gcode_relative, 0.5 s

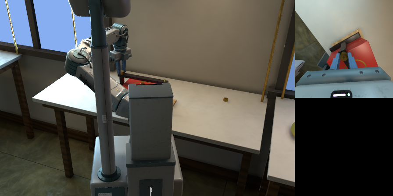R 571 101 199, 0 0 -100, 65 -76 0, 25. Base. Camera -1002 67 939, 86 -6 -50, -7 -100 0

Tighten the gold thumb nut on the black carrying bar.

G91 G1 X0.7 Y-0.5 Z0.0 A0.2 B-0.1 C-5.4 S14.6
